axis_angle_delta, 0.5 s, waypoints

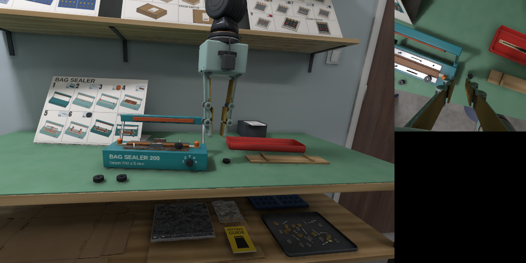R 404 -441 119, 1 0 -100, -100 -10 -1, 34. Base. Camera 540 101 237, -14 -96 -23, -99 13 4

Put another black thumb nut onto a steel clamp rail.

position: -3.6 -0.8 -2.9; rotation: -0.01 0.02 1.00 42.1
base: 0.0 0.0 0.0
